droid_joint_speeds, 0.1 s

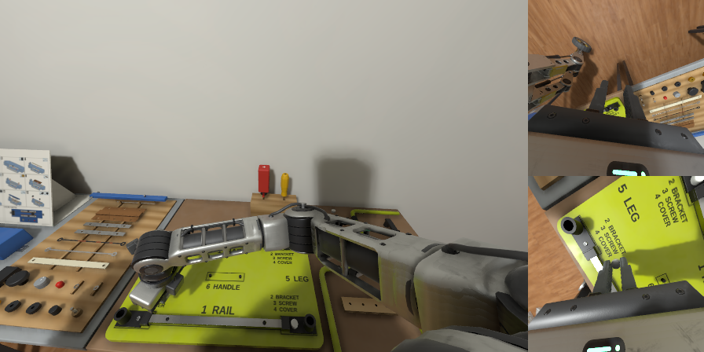R joints 58 4 -82 85 50 -80 32, 415 97 67, 18 19 -97, 74 -68 0, 15. L joints 69 101 -60 128 -81 94 -40, 279 400 264, 1 -1 -100, 92 38 0, 29. Torso joints 467. Base. Head -26 34. Camera 120 -38 560, 75 -36 -55, -43 -90 0

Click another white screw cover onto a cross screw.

[0.03, -0.67, -0.10, -0.79, 0.16, 0.21, -0.80, 1.00, 0.00, 0.00, 0.00, 0.00, 0.00, 0.00, 0.00, 0.74, 0.000, 0.000, 0.000, 0.00, 0.00, 0.00]
